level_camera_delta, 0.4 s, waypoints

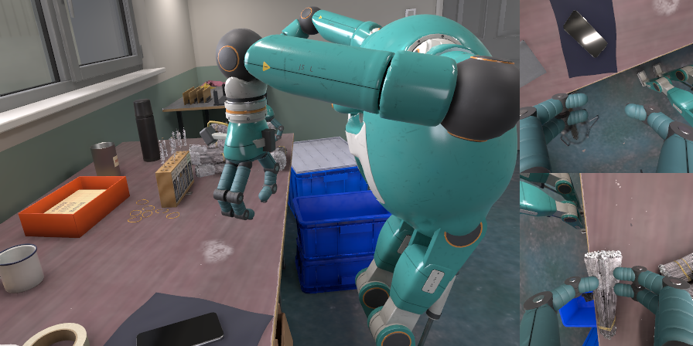R 3 423 1442, 20 95 -23, -96 24 14, 18, tips 0 -18 129, 12 16 130, -12 16 130. L -31 273 573, -2 100 1, 52 0 86, 46, tips 0 32 130, 12 -31 131, -12 -31 131. Base. Camera 1273, -3 35 94, 100 8 0

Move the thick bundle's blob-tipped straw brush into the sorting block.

R509534493500501500499t500500500i500500500m500500500 L500500500500500500499t500500500i500500500m500500500 B500500500
